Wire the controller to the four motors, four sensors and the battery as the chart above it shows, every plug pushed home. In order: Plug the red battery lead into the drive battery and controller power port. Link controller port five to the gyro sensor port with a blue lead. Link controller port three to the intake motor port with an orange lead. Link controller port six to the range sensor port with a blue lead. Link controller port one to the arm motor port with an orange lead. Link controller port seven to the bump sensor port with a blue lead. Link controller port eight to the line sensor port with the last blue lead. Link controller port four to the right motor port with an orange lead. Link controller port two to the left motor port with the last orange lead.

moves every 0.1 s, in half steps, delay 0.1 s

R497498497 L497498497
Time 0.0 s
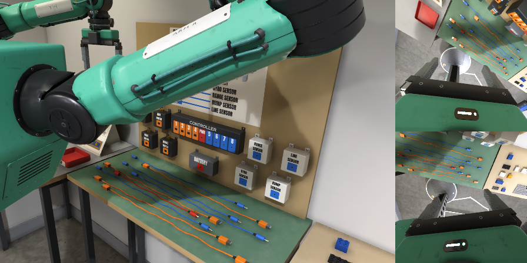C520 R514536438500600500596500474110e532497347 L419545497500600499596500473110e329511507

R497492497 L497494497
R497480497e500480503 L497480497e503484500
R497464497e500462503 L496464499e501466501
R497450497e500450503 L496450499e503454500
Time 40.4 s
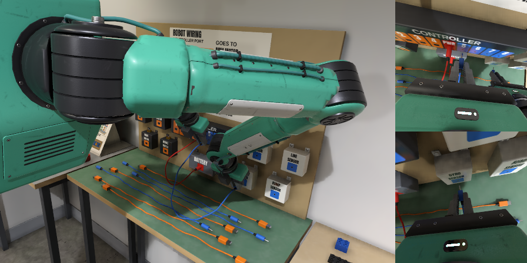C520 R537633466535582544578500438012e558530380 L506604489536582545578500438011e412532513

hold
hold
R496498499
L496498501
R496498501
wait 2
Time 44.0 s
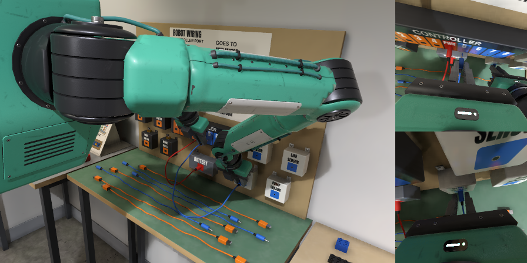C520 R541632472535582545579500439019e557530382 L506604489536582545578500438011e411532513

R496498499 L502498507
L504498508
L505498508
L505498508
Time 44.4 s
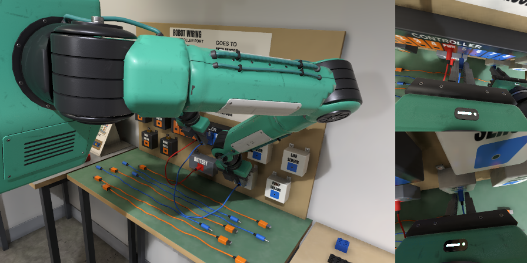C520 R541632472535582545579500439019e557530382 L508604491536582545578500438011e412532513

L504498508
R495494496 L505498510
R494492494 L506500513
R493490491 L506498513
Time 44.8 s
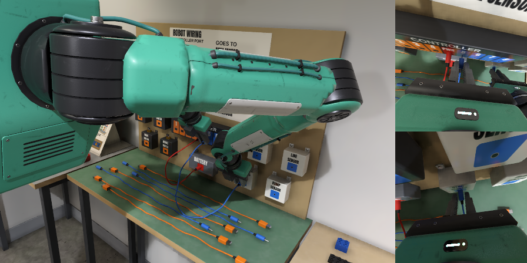C520 R541632471535582545579500439019e557529381 L509604492536582545578500438011e412531512

R492492493 L507498511
R492492493 L508498513
R494492494 L509498516
R494492494 L510498519
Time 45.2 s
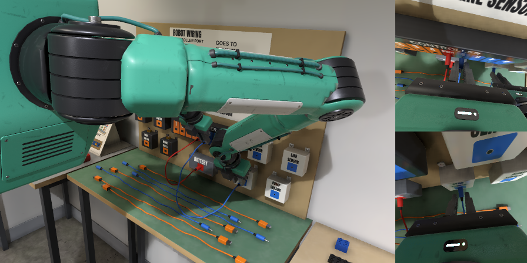C520 R539630469535582545579500439019e558529380 L509604493535582544578500438011e412531512

R494494494 L512498519
R494494494 L512498519
R501502503 L499500502503500499500
hold
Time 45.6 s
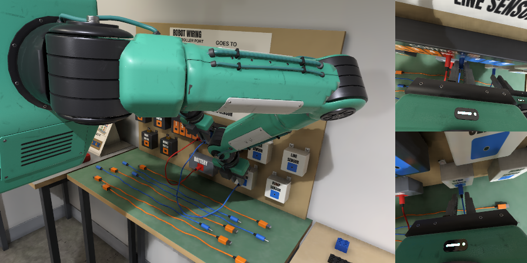C520 R538629468535582545579500439019e558528380 L510604494535583544578500438011e412531512

L498500499
L498500499501500498500
hold
hold
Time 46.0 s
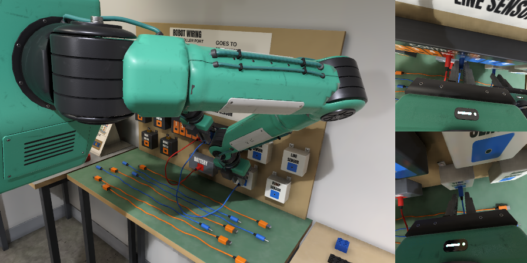C520 R539630469535582545579500439019e558528380 L510604494535582545578500438011e412531512

L500500500501500498515
L500500500501500498507
hold
L496496499
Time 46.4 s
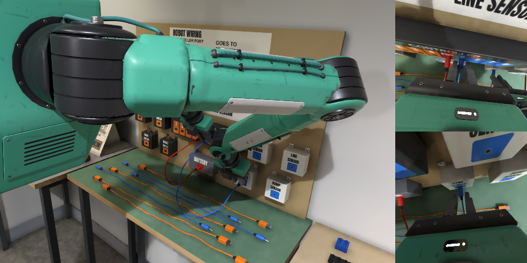C520 R539630469535582545579500439019e558528380 L510605494536582545578500438018e412531512

R491490490 L490486492500500500504
R480480474 L483470481
R473474458500504500500 L465462474501496498506
R473478446500508500500 L440466478501492498500
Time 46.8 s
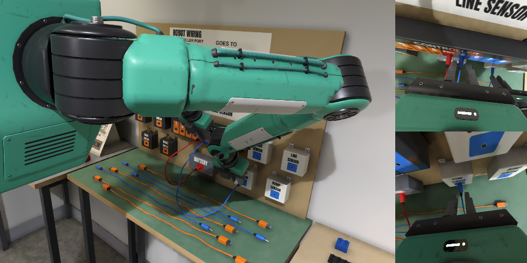C520 R536627464535582545579500438019e559527377 L507600491536581546579500439026e411529513

R479484446500518500503 L422476487500482500500
R484490450500528500500 L418484496500472500500
R489496454500534500500 L417490500500466500500
R491500448500538500500 L410494502500462500500
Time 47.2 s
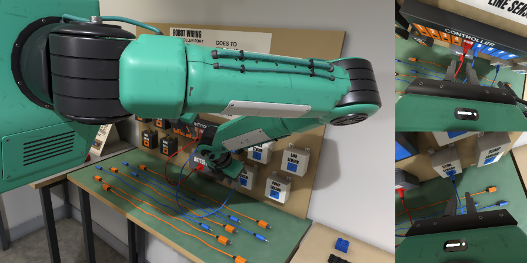C520 R533625454543582538567500425022e560529373 L490596490528581551588499453026e404527517

R493500444500538500500 L402498501500460500500
R491498443500538500500e497514501 L397498501500462500500
R493500444498538499504 L397504501500462500500
R496502447499538497500 L403514503499462502500
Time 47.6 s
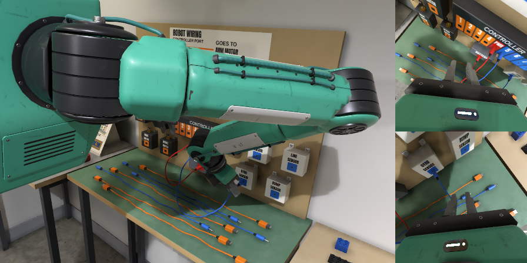C520 R531625442551582525543500410022e560532372 L470595491513581557598499479026e395530520

R497508450499536497500 L411526506499462502500e475502506
R500510453500536500500 L419534507500462500500e483486505
R503512456500538500500 L427540508500462500500e483496505
R504514459500538500500 L431548507500462500500e486504503
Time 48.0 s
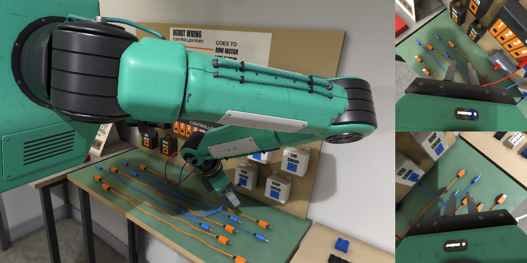C520 R531627432556582510517500402026e560537370 L453602493497581558600499506026e390529521

R505516463500538500500 L437558509500462500500e489512502
R507516464500538500500 L443564511500462500500
R507520464500536500500 L445572510499464502500
R508522467500536500500 L448574513500464500500
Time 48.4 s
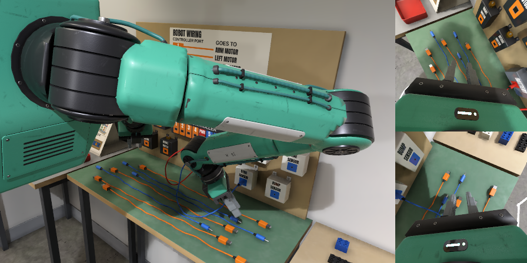C520 R533631425557582495490500400026e559542369 L441616495481581555594500533026e387535521

R509520469500538500500 L453570513500464500500
R510518474498538499500 L459566515500462500500
R511516481500536500500 L467560516500464500500
R513516488500534500500 L472556520501466498500
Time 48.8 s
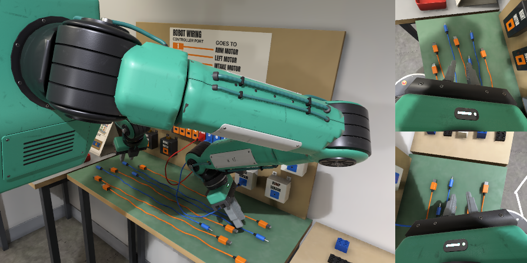C520 R535635419553582479464500407026e558546367 L433630499467581548582500557026e382545520

R523516502501532498500 L490550535501470498500
R534518525503526497500 L511544557498474499500
R546518549505522498500 L535534574498478499500
R550516561505520498500 L550522580501480498500
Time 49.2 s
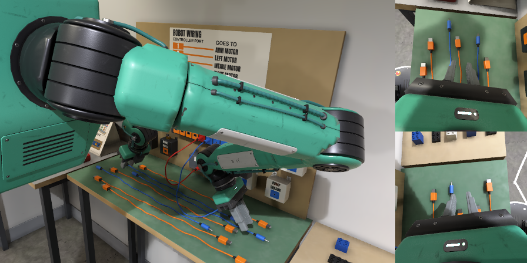C520 R542640424549582470445502416026e557549370 L435640510458581540569500572026e383550519

R551510565503514497500 L558512576501486498500
R545508563503506499500 L554506568
R538504554 L544504556
R528502540 L530502541
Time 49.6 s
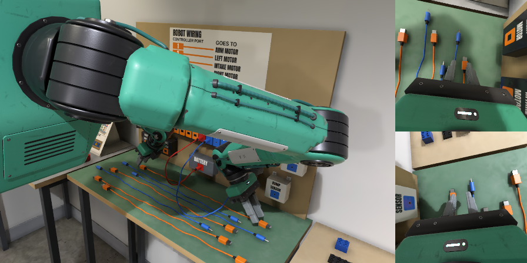C520 R552642437547582468440503420026e554550378 L446643524455581537564500577026e391551516

R516502525 L517500523
R507500509 L507498509
hold
hold
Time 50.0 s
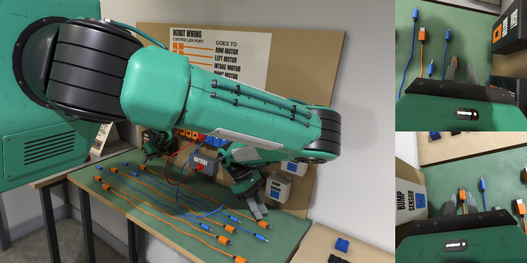C520 R555642440548582468440504420026e553551380 L449643527456581537564500577026e393551516

hold
hold
R499510497 L488510485500490500500
R499524496 L480522474500480500500
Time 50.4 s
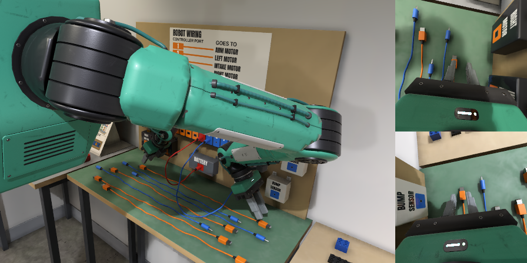C520 R555643440548582468440504420026e553551380 L448644527455581536563500578026e393552516

R499530496 L484528479498484499500
R499526497 L495526492
R498518499 L499520497
R498514499 L498514499
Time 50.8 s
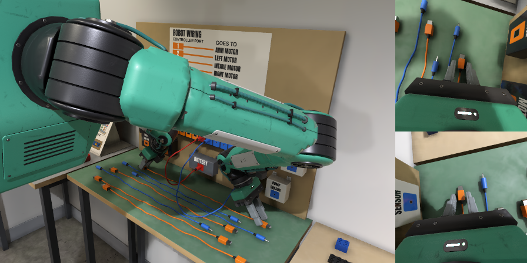C520 R555649439548582468440504420026e552554381 L446650524452582532557501582026e393556514

hold
hold
hold
R499500497500498500475 L498502499500500500474
hold
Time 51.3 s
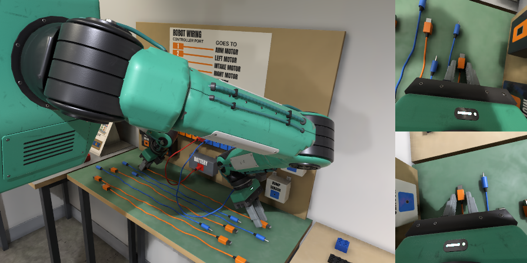C520 R555650439548582468440504420025e552555381 L446650524452582532557500582026e393556514

L498502499
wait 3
R500500500
R500496500 L496498499
R493478495 L495480492
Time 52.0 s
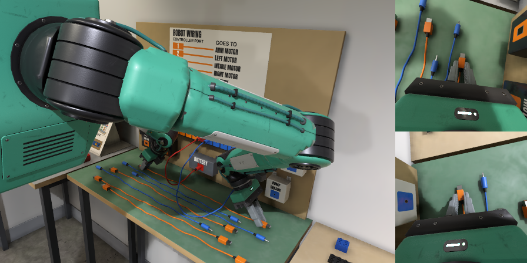C520 R555650439548582468441504419015e552555381 L446650524452582532557501582015e393556514

R486458486 L488460481
R469452468500492500500 L476454461501508498500
R454460451498484499500 L463460444500518500500
R445470440498474499500 L457470431502528501500
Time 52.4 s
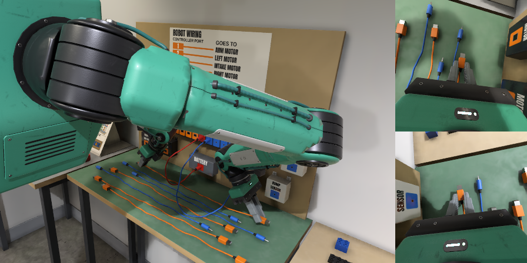C520 R551643435549582471444504417015e555550375 L443643518455582535560500580015e387551517

R444474437496468501500 L454474426502534501500
R440476436496466501500 L453478424499536502500
R433472440496468501500 L451478423499536502500
R425464460497468501500e504484499 L461474433499534502500
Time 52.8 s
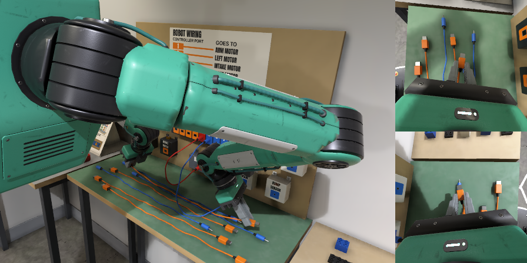C520 R538637422555582481465502406015e558547367 L433638503465582545578499562015e381548519

R423454485497466501500 L470468447500536500500
R429450513497466501500 L486468467500536500500
R438452531498466499500 L497472484499536502500
R441450547498464499500 L506472496499536502500
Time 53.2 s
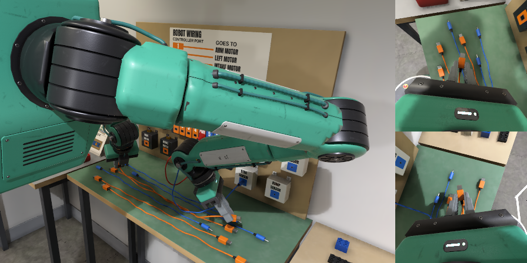C520 R523628421557582494489501401015e558543373 L428632494478582553592499540015e379544521

R439446557500466500500 L512470502500536500500
R440442566500468500500 L516468508500534500500
R441442570500468500500 L519468513500534500500
R443440575500470500500 L520468516500532500500
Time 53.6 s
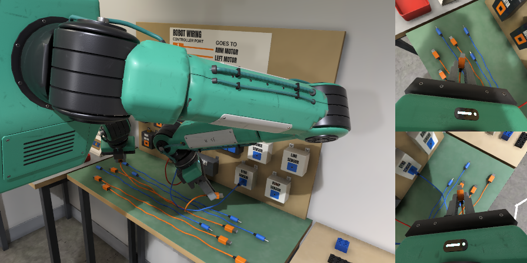C520 R511617434557582508513500401015e554538387 L431626495492582557599500515015e377537523

R443442575500470500500 L522470516500532500500
R443444575500468500500 L524470517500534500500
R444446573502466501500 L524474517500534500500
R447450570502466501500 L526478518500536500500
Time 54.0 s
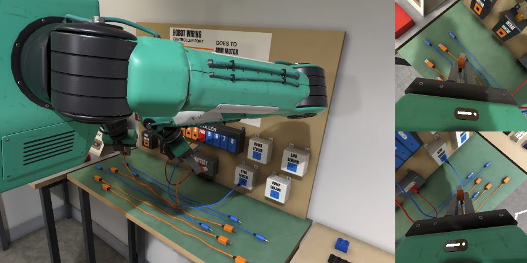C520 R499605450554582520536500407015e548530400 L436620499506582557600499490015e373529524

R450456569500466500500 L527486518500536500500
R450460573500468500500 L532496524502536501500e486470503
R447464577500468500500 L537506533502532501500e493480502
R451476576502468501500 L543526539500534500500e487506500
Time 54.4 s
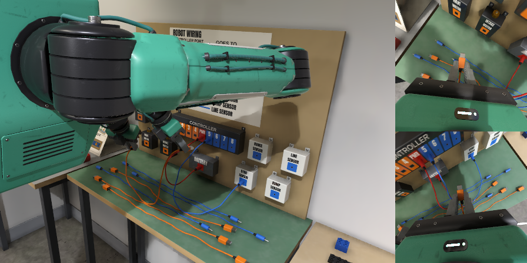C520 R489596466547582533557500418015e542524410 L442618503520582554594500465015e371523524

R460492569502466501500 L548544545500536500500e479532499
R471500562502466501500 L548548545500536500500e475546498
R481506553500468500500 L546544544500532500500e486538497
R496510545500480500500 L544538548501520498500
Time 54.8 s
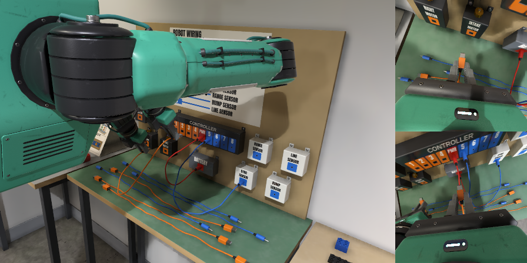C520 R481594481538582543575500434015e538522414 L452627513532582547582500443015e367530524

R508514541 L546530550501508498500
R516514531 L538520541
R517510519 L527508531
R510504508 L512502513
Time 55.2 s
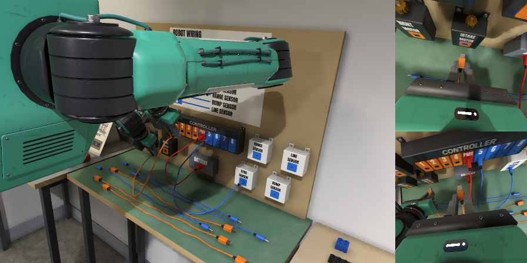C520 R483598490536582545579500438015e537523415 L461633523536582545579499438015e371532524

L504498501500500500500
hold
hold
hold
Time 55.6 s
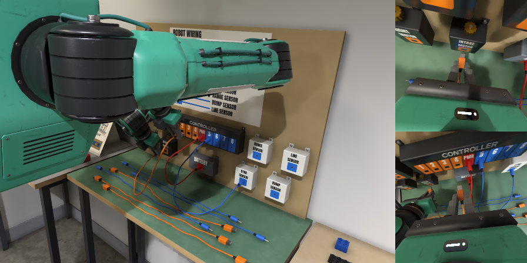C520 R484598490536582545579500438015e537523415 L462633524536582545579499438015e372532524

hold
R501498496
R502496494 L499498496
hold
L501498496
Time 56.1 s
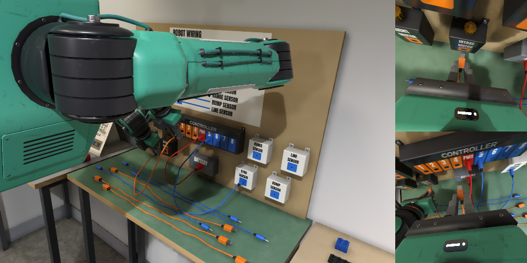C520 R484598490536582545579500438015e537523415 L462634524536582545579499438015e372532524

hold
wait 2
L503496499
L504496499
L508496503
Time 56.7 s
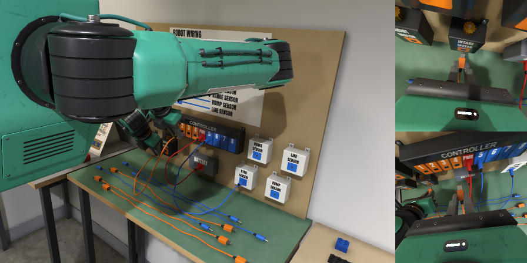C520 R484598490536582545579500438015e537523415 L463633524536582545579499438015e372532524

L507496505
L506496506
L506498506
L506498506
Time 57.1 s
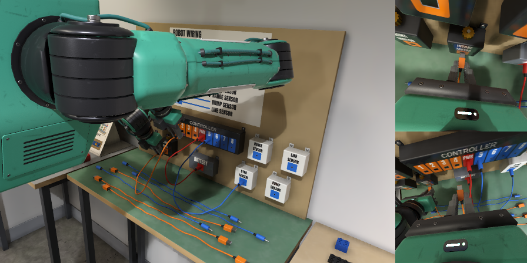C520 R484598490536582545579500438015e537523415 L464633526536582545579499438015e373532524

L506498506
L508498507
L510498508
L509498510
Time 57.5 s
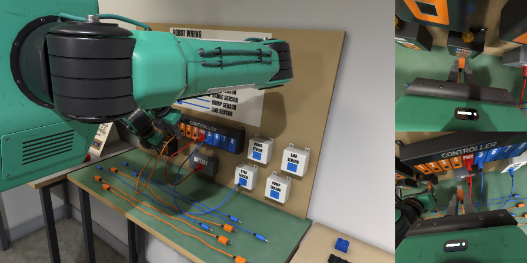C520 R484598490536582545579500438015e537523415 L465633527535582545579499438015e374532523

L509498510
R501500498 L510498512
L514498516
L514498516
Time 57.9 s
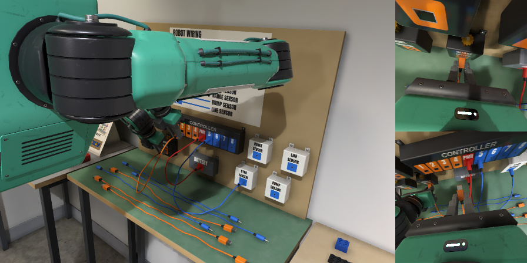C520 R484598490536582545579500438015e537523415 L466633528535583544579499438015e375531523

L501498498500500500500
L501498498503500499500
hold
hold
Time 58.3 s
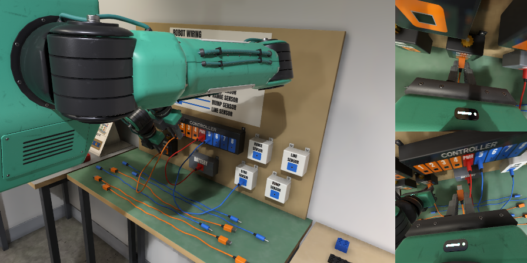C520 R484598490536582545579500438015e537523415 L466633528535582545579500438015e375532523

L503498499
hold
L503498499501500498514
L503498499501502498507
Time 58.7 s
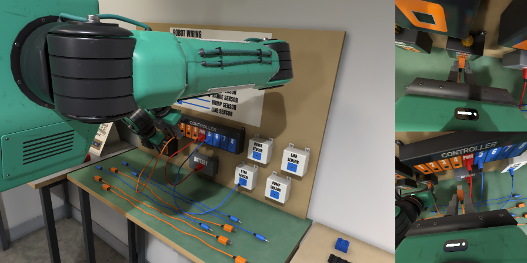C520 R484598490536582545579500438015e537523415 L466633528536582545579499438021e375532523

hold
L499498497500500500500
L498496495
L489488483
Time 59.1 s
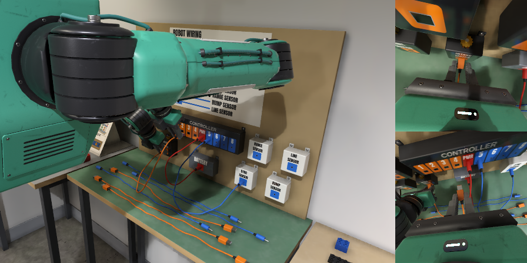C520 R484598490536582545579500438015e537523415 L466633528536582544578499438022e374532523

L479478471
R499500504 L459468460502498501500
R497500509 L443462452502494501500
R495502519 L430462453502488501500
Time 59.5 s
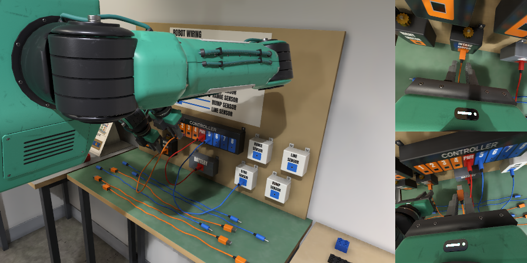C520 R484598491536582545579500438015e537523416 L458627521535582546580500439022e367529524

R495504526 L426462458500482500500
R495506530 L426458463500478500500e454486498
R497508533 L432452465500476500500e458484498
R504514537 L441452468500476500500e469484497
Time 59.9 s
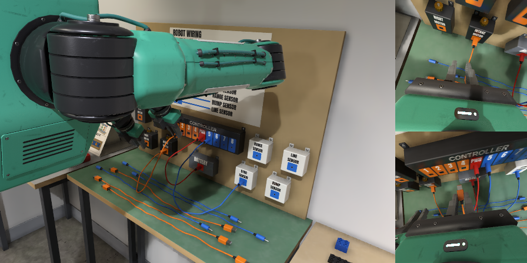C520 R483600498536582545578500438015e533524419 L443618514528582550587499451022e356527524

R512518538 L454456473500476500500
R518516532 L469462480500482500500
R517512523 L481474487500488500500
R511506510 L490486492502492501500
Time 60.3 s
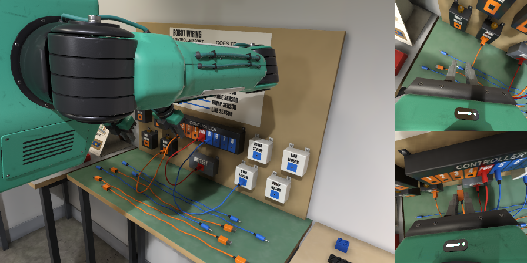C520 R486604505536582545578500438015e531527421 L435611510522582553593499463022e352524523

hold
R501498498
hold
hold
R502498501
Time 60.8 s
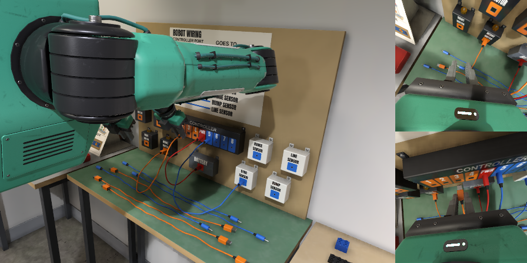C520 R487604506536582545579500438015e531527421 L435610510521581554594500465022e353524524

R504498506
R506498506
R504498506
R507498505
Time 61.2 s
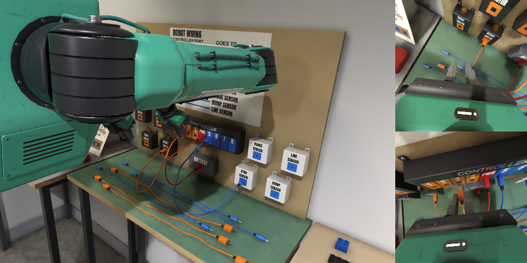C520 R488604508536582545579500438015e531527421 L435610510521581554594500465022e353524524

R507498505
R507498505
R506498506
R506498506
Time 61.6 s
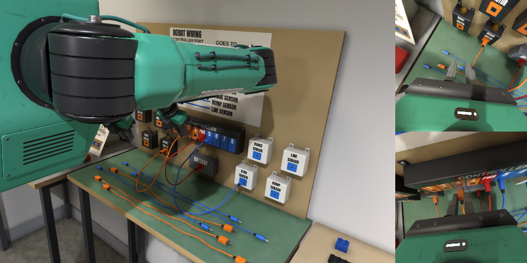C520 R489604509536582545578500438015e531527421 L435610510521581554594500465022e353524524

R508498507
R509498510
R509498510
R509498510
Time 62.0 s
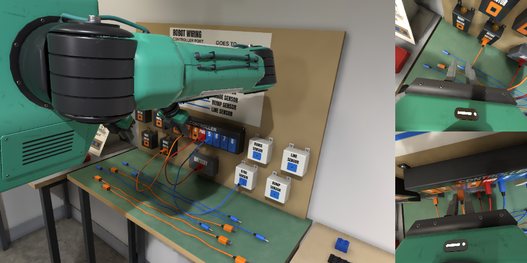C520 R490604510536582545578500438015e530527421 L435610509521581554594500465022e353524524

R512498513
R514498516
R514498516
R514498516
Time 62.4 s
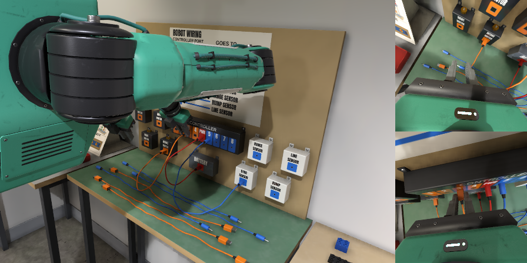C520 R490604511535583544578500438015e530527422 L435610509521581554594500465022e353524524

R501500498500500500500
R500500500503500499500
hold
hold
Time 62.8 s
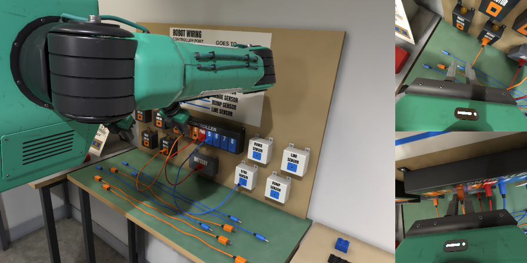C520 R490604511536582544578499438015e530527422 L435611510521581554594500465022e353524524

R502498501
hold
R501498498500500500500
hold
hold
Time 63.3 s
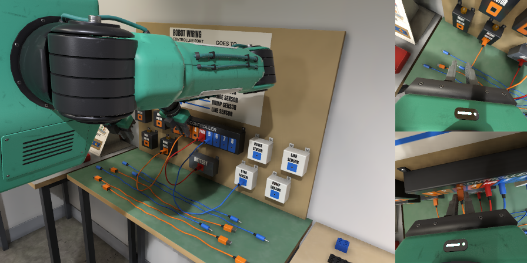C520 R490604511536582544578499438015e530527422 L435610510521581554594500465022e353524524

hold
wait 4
R499498496500500500514
R499498496500500500507
hold
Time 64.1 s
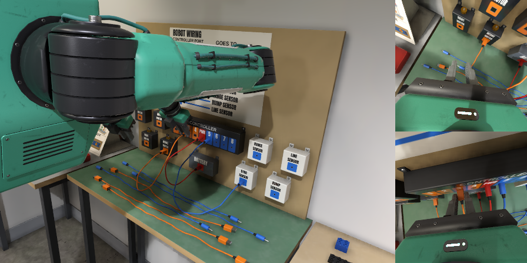C520 R490604511536582544578499438029e530527422 L435610510521581554594500465022e353524524

hold
hold
R495486490502498501500 L499496496500496500500
R488468479504498499500 L496492492500488500500
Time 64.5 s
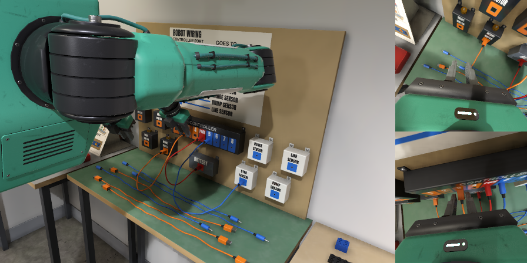C520 R490604511536582544578499438022e531527421 L435610510521581554594500465022e353525524

R495460456504502499500 L493490489499484502500
R511468428502508501500 L493488489499482502500
R529478408500518500500 L493486489500480500500
R539486404500530500500 L493488489500478500500
